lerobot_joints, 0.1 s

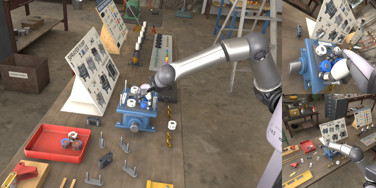R joints 144 -11 -12 86 -25 -50 87, 559 -248 121, 0 0 -100, 28 -96 0, 42, tips 13 12 104, 20 66 105, 5 67 105, -9 35 52. Torso joints 698. Base. Camera 806 553 677, -23 -82 -52, -97 22 8
{"j1.pos": 143.9, "j2.pos": -11.5, "j3.pos": -11.7, "j4.pos": 86.1, "j5.pos": -25.5, "j6.pos": -50.1, "j7.pos": 87.5, "grip.pos": 52, "thumb_x.pos": 12.6, "thumb_y.pos": 12.2, "thumb_z.pos": 104.3, "index_x.pos": 20.4, "index_y.pos": 65.8, "index_z.pos": 105.1, "middle_x.pos": 5.4, "middle_y.pos": 67.0, "middle_z.pos": 105.3, "ring_x.pos": -9.0, "ring_y.pos": 34.8, "ring_z.pos": 51.7, "t1.pos": 697.6, "forward.pos": 0.0, "left.pos": 0.0, "turn_left.pos": 0.0}

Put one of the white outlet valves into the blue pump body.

{"j1.pos": 147.1, "j2.pos": -10.2, "j3.pos": -10.8, "j4.pos": 83.6, "j5.pos": -25.6, "j6.pos": -54.9, "j7.pos": 84.7, "grip.pos": 52, "thumb_x.pos": 12.7, "thumb_y.pos": 12.0, "thumb_z.pos": 104.3, "index_x.pos": 20.3, "index_y.pos": 66.0, "index_z.pos": 105.1, "middle_x.pos": 5.5, "middle_y.pos": 66.8, "middle_z.pos": 105.4, "ring_x.pos": -8.0, "ring_y.pos": 34.1, "ring_z.pos": 54.7, "t1.pos": 697.5, "forward.pos": -0.2, "left.pos": 0.0, "turn_left.pos": 0.0}
